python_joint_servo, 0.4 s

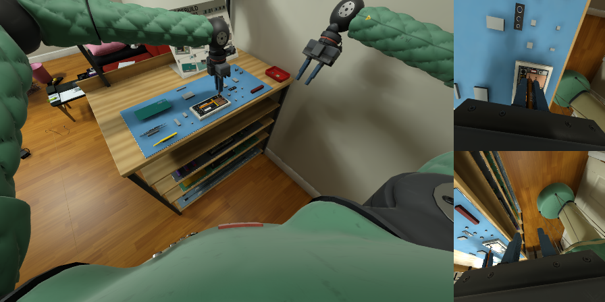R joints 75 79 -69 111 -61 93 -81, 614 -455 157, -21 45 -87, -91 -41 0, 34. L joints 101 14 -105 94 100 -77 9, 747 -137 83, 0 1 -100, -93 -36 0, 12. Torso joints 578. Base. Camera 130 -23 504, 54 -13 -83, -24 -97 0
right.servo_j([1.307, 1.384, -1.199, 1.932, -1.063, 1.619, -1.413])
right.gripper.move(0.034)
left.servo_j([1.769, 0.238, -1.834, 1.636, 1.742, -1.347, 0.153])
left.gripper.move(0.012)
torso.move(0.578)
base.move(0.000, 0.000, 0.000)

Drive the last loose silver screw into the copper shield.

left.servo_j([1.733, 0.245, -1.794, 1.636, 1.705, -1.379, -0.723])
left.gripper.move(0.000)
